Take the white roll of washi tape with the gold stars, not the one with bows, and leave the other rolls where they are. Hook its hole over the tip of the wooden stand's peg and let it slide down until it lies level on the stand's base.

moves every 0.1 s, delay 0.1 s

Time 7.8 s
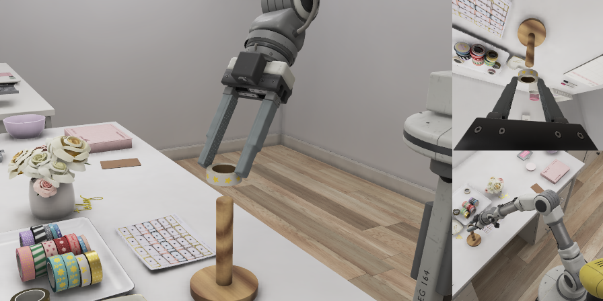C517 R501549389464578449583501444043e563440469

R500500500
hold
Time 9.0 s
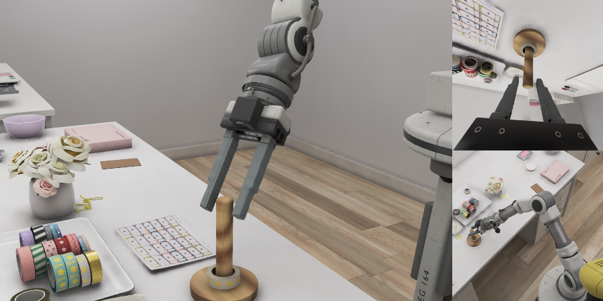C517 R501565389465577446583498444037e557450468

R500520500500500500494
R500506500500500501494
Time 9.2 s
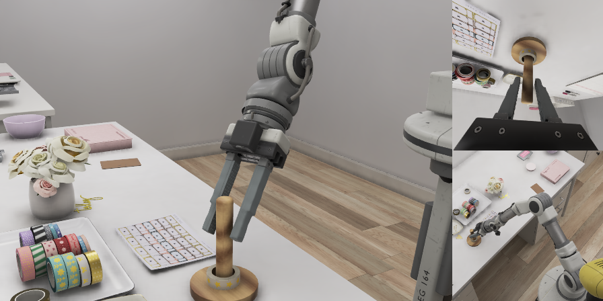C517 R501571388465577446583498444028e554455467

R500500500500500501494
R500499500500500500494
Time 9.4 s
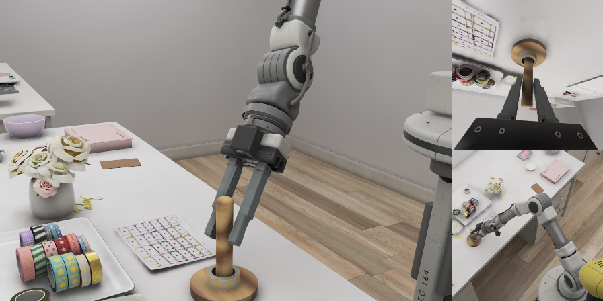C517 R501572388465576446583498444022e554456466

R500499500500500500494
R500500500500500500538
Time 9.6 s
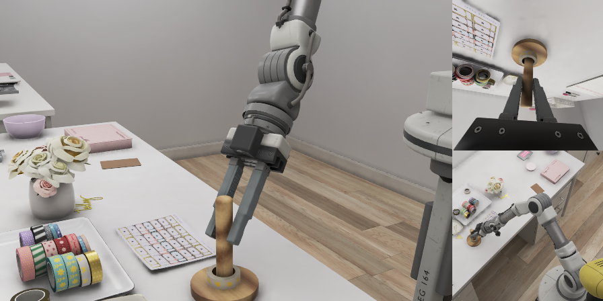C517 R501572389465577446583498444022e554456466

hold
hold
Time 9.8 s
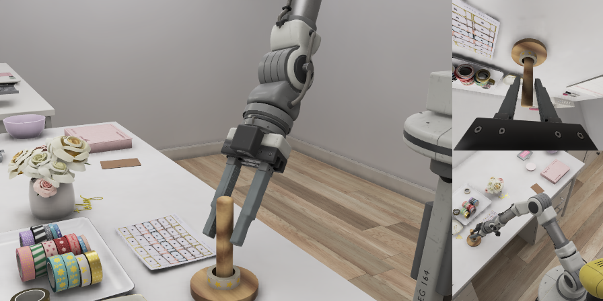C517 R501572388465576446583498444038e554456466

hold
hold
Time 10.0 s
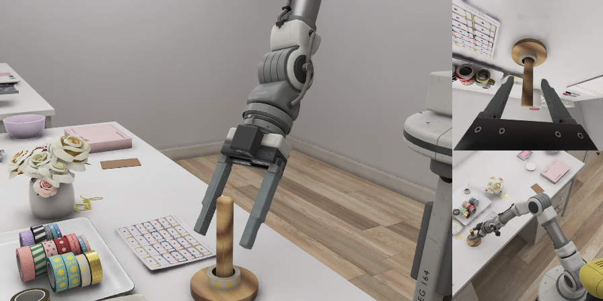C517 R501572388465576446583498444060e554456466

hold
R501498501
R503493505
R506485510
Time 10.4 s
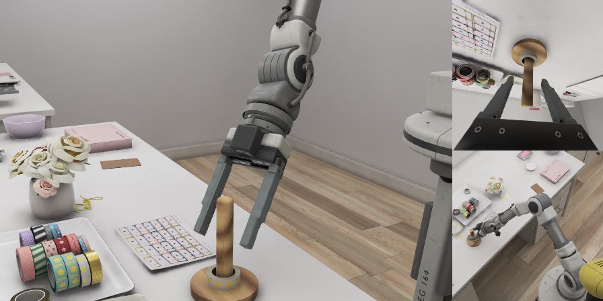C517 R501572389465576446583498444060e554456466

R510476516
R513468519
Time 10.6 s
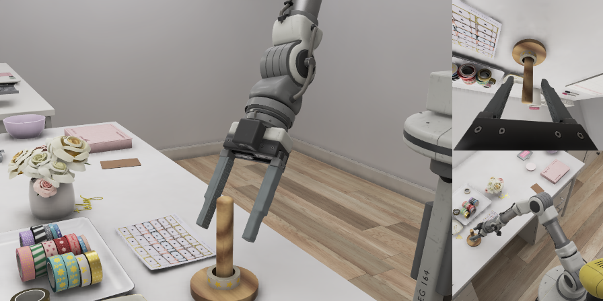C517 R502569390465576446583498444060e555453468

R514463523
R514463522
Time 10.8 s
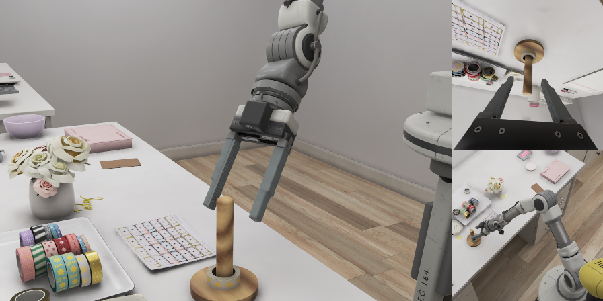C517 R505563394465576446583498444060e558447472

R512469518
R509478512
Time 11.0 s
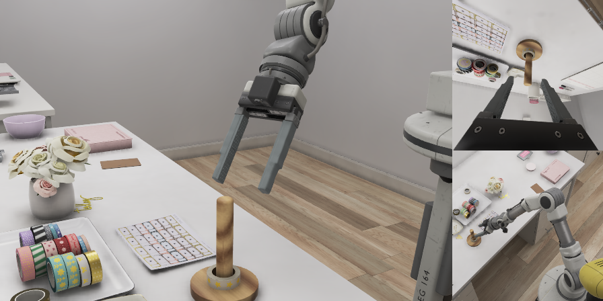C517 R507555399465576446583498444060e562440477

R505489506
hold
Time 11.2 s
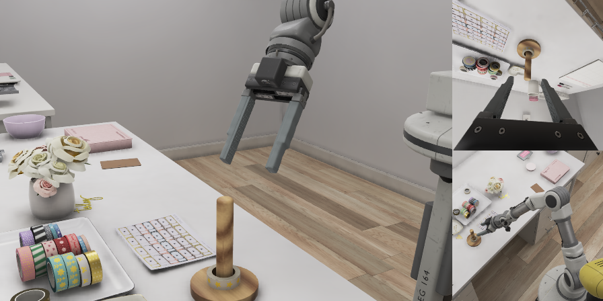C517 R509550402465576446583498444060e565436480

R500500500
hold
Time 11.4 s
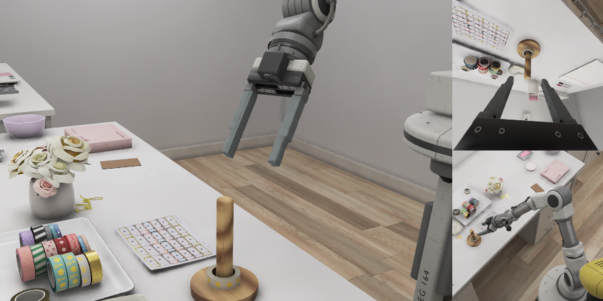C517 R510549402465576446583498444060e565436481

hold
hold
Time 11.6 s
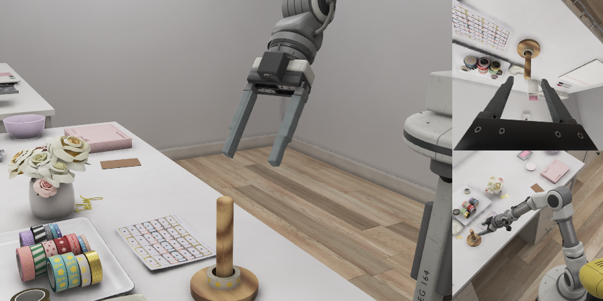C517 R510549402465576446583498444060e565436481

hold
hold
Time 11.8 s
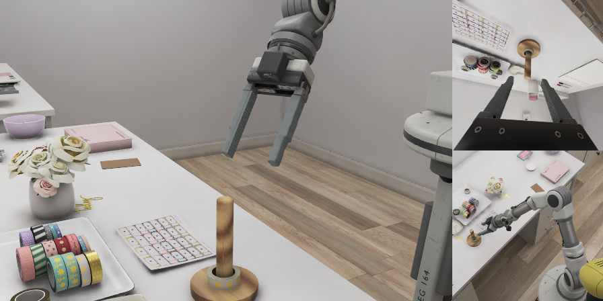C517 R510549402465576446583498444060e565436481

hold
hold
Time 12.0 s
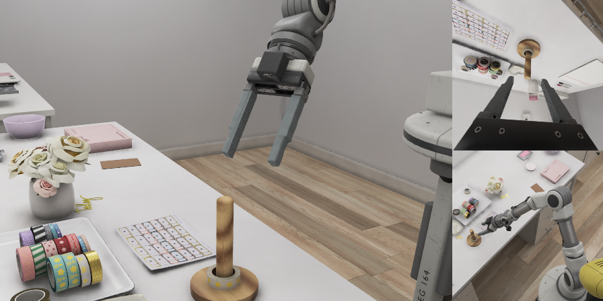C517 R510549402465576446583498444060e565436481

done
